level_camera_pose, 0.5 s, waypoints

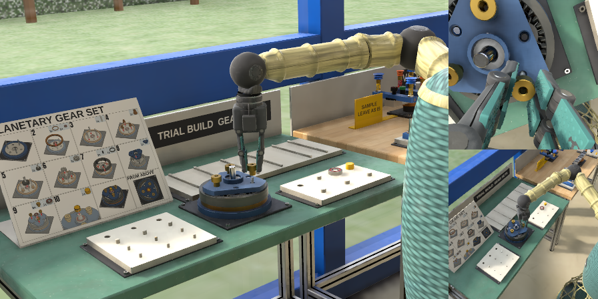R 41 489 1543, 0 100 0, 100 0 -8, 23. Camera 615, -2 28 96, 100 6 0
R510622636500600500600500492023

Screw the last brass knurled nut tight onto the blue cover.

R510626636500600500600500492013
